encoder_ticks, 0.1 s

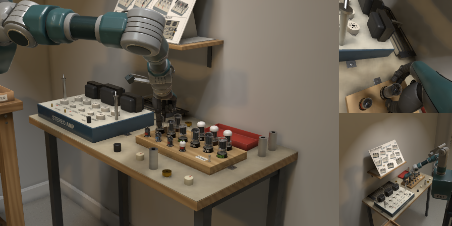R joints 37 92 -68 109 75 -24 7, 434 -390 869, 0 -1 -100, 96 29 -1, 41, tips 15 19 124, 24 75 125, 7 75 125, -10 40 66, -21 39 60. Torso joints 728. Base. Camera -872 -987 1361, 87 38 -31, 40 -92 1
2474,3092,1272,3288,2900,1774,2131,41,15,19,124,24,75,125,7,75,125,-10,40,66,-21,39,60,728,0,0,2048

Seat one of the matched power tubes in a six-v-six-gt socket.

2474,3093,1271,3287,2901,1776,2130,39,15,21,124,24,74,125,6,74,125,-10,40,66,-21,39,60,728,0,0,2048
